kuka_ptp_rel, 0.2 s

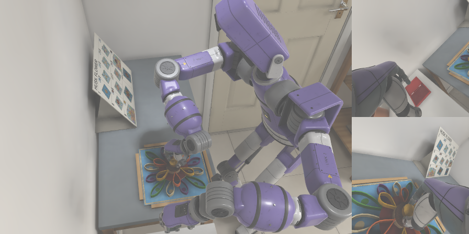R joints 120 7 -108 102 -105 107 -18, 450 -16 69, 2 2 -100, 39 -92 -1, 15, tips 15 26 124, 16 67 125, 6 45 63, -10 43 56. L joints 118 64 -77 94 90 -64 0, 578 284 221, 1 0 -100, -87 50 -1, 41, tips 15 -8 124, 15 -85 125, 6 -43 74, -10 -41 66. Torso joints 393. Base. Camera 742 635 1106, -29 -61 -74, -90 43 -1

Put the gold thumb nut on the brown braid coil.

R: PTP_REL {A1 2.45, A2 -3.82, A3 -3.19, A4 -11.04, A5 15.52, A6 -2.00, A7 14.68}
R: GRIP(0.3)
L: PTP_REL {A1 -0.02, A2 -0.06, A3 -0.02, A4 -0.05, A5 -0.02, A6 0.01, A7 0.01}
L: GRIP(40.5)
